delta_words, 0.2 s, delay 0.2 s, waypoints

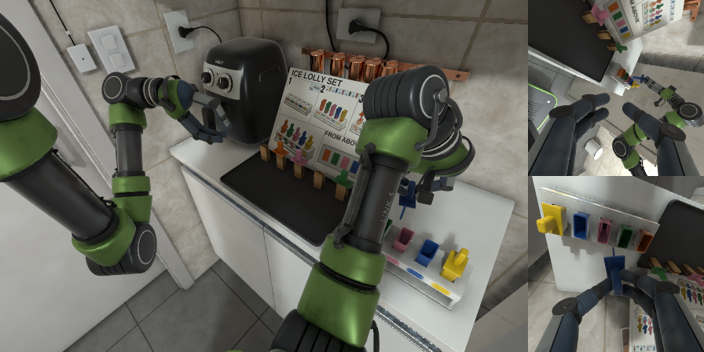R 258 366 351, 13 93 34, -92 -2 40, 6, tips 0 -10 144, 12 13 146, -12 12 147. L -122 285 490, 76 60 -24, 59 -80 -12, 17, tips 0 18 145, 12 -17 147, -12 -17 147. Base. Camera 1489, -6 66 75, 100 9 0

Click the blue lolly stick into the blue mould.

R right 35 down 12 near 66 tipaway 2 cw 20 tipright 3 close 6t500521488i500484494m500481492 L right 1 tipaway 0 close 1t500500500i500501500m500500500 B500500500
